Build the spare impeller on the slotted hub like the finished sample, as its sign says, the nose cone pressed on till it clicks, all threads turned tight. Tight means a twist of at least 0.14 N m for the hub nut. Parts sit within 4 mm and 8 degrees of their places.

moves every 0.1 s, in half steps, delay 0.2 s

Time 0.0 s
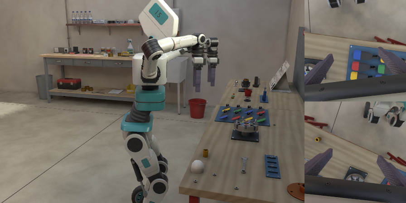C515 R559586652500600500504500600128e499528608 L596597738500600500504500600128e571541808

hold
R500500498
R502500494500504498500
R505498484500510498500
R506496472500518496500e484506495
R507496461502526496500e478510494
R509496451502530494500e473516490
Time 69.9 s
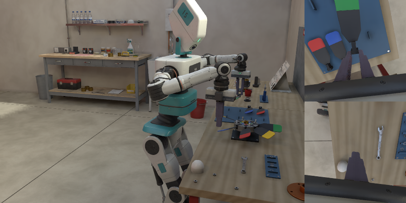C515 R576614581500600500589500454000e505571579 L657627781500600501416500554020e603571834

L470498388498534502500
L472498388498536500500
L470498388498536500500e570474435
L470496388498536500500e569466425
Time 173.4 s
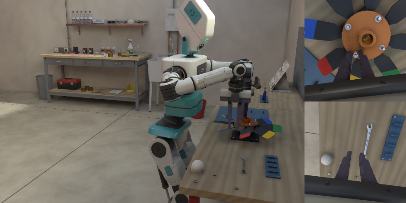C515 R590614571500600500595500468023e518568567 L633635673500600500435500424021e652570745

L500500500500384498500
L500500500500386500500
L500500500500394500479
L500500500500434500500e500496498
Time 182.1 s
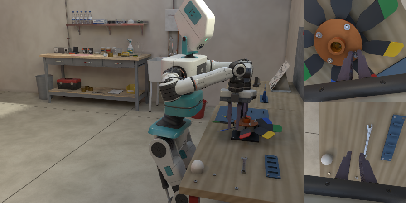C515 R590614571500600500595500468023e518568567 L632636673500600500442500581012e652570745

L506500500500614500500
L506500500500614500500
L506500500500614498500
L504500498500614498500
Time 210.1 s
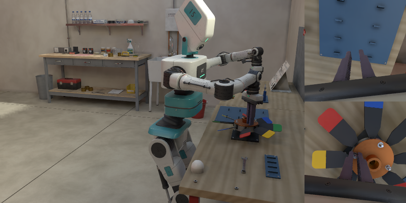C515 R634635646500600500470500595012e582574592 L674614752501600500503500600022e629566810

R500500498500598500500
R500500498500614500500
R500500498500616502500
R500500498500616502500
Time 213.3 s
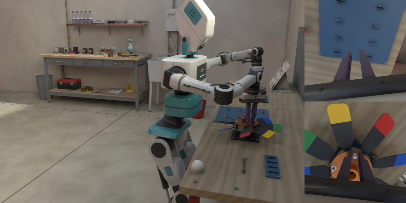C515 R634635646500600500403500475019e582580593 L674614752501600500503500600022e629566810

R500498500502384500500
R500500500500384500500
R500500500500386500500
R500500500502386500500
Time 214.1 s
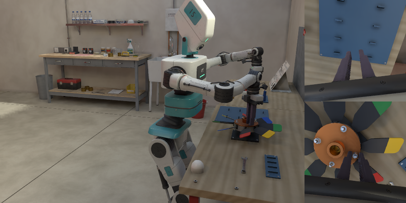C515 R634635646500600500541500409019e582577592 L674614752501600500503500600022e629566810

R500500500500386500500
R500500500500384500500
R500500500500384500500
R500500500500386500500
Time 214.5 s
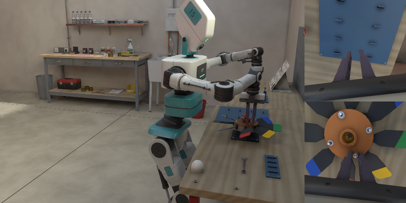C515 R634635645500600500596500473019e582576592 L674614752501600500503500600022e629566810

R500500500500386500500
R500500500500384502500
R500500500500384502500
R500500500502386500500
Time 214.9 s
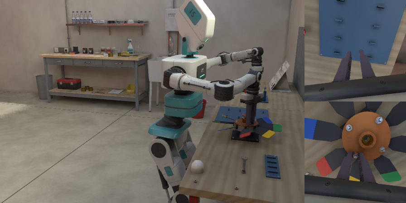C515 R634635645500600500583500556019e582575592 L674614752501600500503500600022e629566810

R500500500502386500500
R500500500500384500500
R502500500500392500481
R500500500500434500500
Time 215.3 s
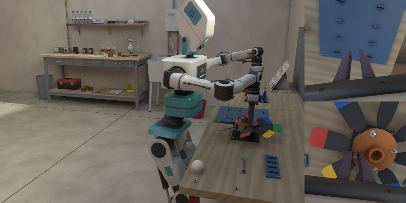C515 R634635645500600500510500599019e582575592 L674614752501600500503500600022e629566810

R500500500500478500500
hold
R500498500500500500500
hold
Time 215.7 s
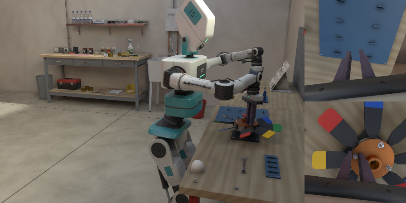C515 R634635646500600500470500595015e582574592 L674614752501600500503500600022e629566810

hold
hold
R500500498500548500500
R500500498498596500500
R500500498498614500500
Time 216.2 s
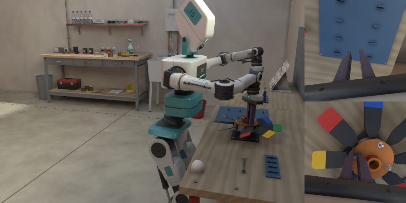C515 R634635646500600500474499597012e582574592 L674614752501600500503500600022e629566810

R500500498498616500500
R500500498498616500500
R500500498498616500500
R500500498500616500500
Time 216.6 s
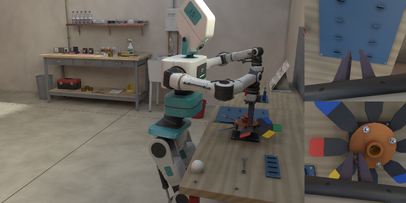C515 R634635646500600500556500583012e582575592 L674614752501600500503500600022e629566810

R500500498500616500500
R500500498498618502500
R500500498498618502500
R500500498498616500500
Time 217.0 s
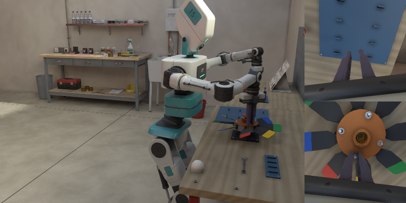C515 R634636646500600500599500511012e582576592 L674614752501600500503500600022e629566810

R500500498500616500500
R500500498500614500500
R500500498498614500500
R500500498498616500500
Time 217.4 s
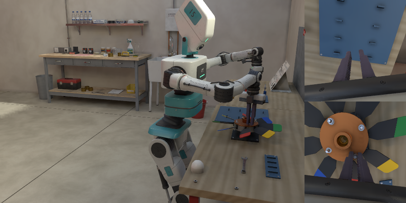C515 R634636646500600501572500430012e582577592 L674614752501600500503500600022e629566810

R500500498498616502500
R500500498498614502500
R500500498498614500500
R500500498498616500500
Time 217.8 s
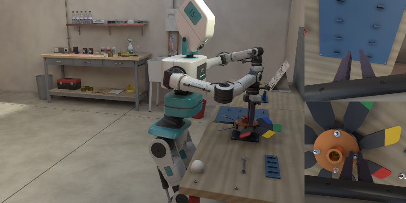C515 R634636646500600500493500400012e582578592 L674614752501600500503500600022e629566810

R500500498498616500500
R500500498498616500500
R500500498498614500500
R500500498498614500500
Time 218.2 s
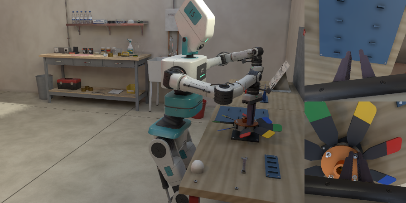C515 R634636646500600500419500442012e582580593 L674614752501600500503500600022e629566810

R500500498498608500510
R500500498500568500507
hold
hold
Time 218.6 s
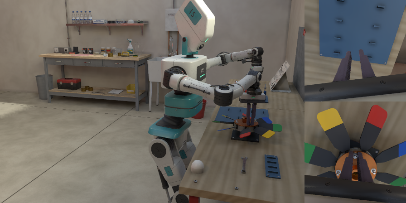C515 R634636646500600500402500518012e582581593 L674614752501600500503500600022e629566810

R500500500500492500500
R500500502500452500500
R500500502500408500500
R500498500500388500500
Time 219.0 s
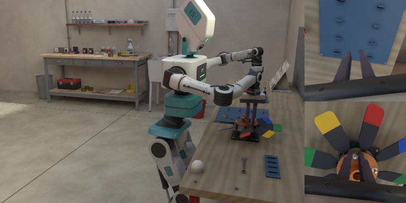C515 R634636645500600500401500515019e582581593 L674614752501600500503500600022e629566810

R500500500500384500500
R500500500500384500500
R500500502500386500500
R500500500500386500500
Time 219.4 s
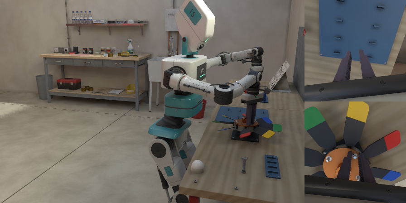C515 R634636645500600500423500437019e582580593 L674614752501600500503500600022e629566810

R500500500502384500500
R500500500502384500500
R500500500500386500500
R500500500500386500500
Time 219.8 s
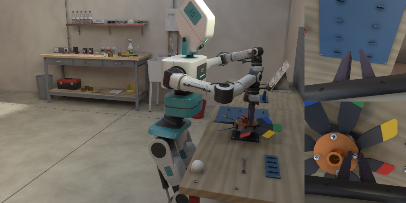C515 R634636646500600500499500400019e582578593 L674614752501600500503500600022e629566810

R500500500502384500500
R500500500502384500500
R500500500500386500500
R500500500500386500500
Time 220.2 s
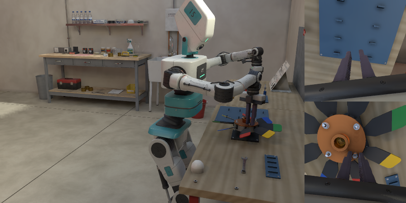C515 R634636645500600500576500435019e582577592 L674614752501600500503500600022e629566810

R500500500500384500500
R500500500502384500500
R500500500502386500500
R500500500500386500500
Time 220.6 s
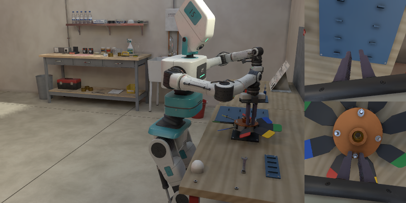C515 R634636646500600500599500516019e582576592 L674614752501600500503500600022e629566810

R500500500500384500500
R500500502500384500500
R500500500500386500500
R500500500500386500500
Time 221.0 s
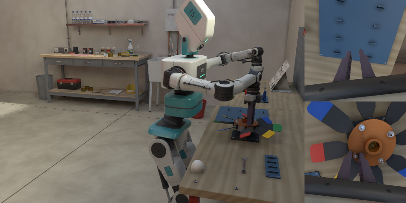C515 R634636646500600500551500586019e582575592 L674614752501600500503500600022e629566810

R500500500500392500481
R500498500500432500500
hold
R500500500
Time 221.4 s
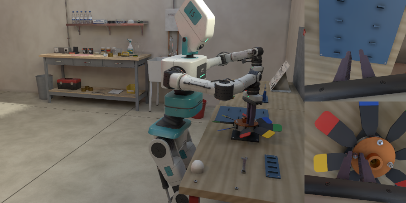C515 R634636646500600500474500596019e582575592 L674614752501600500503500600022e629566810

R500500498
hold
R500500498500500500500
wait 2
R500500498500548500500
R500500498500598500500
R500500498500614500500
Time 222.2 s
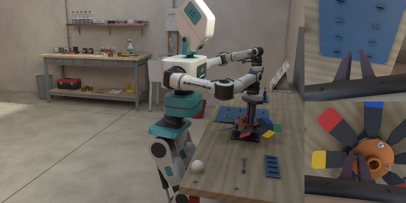C515 R634635646500600500470500595012e582574592 L674614752501600500503500600022e629566810

R500500498500616500500
R500500498500616500500
R500500498498616500500
R500500498498616500500
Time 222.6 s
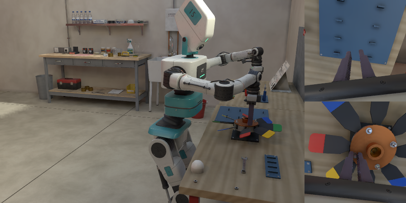C515 R634636646500600500546500589012e582575592 L674614752501600500503500600022e629566810

R500500498500616500500
R500500498500616500500
R500500498500616502500
R500500498500616502500
